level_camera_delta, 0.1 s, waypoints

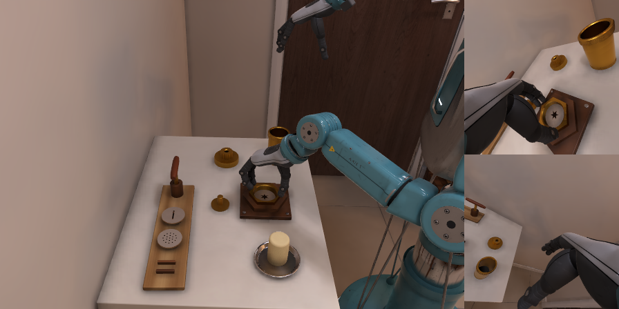R 183 367 973, 0 100 0, -90 0 44, 96, tips 15 -12 123, 21 106 124, 4 106 125. L 87 601 714, 0 100 0, 90 0 -44, 58, tips 15 -10 124, 24 -83 125, 6 -83 125. Base. Camera 657, 1 58 81, 100 -1 0

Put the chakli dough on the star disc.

R500500500 L508463405500439500492t500494500i499504500m500503500 B500500500
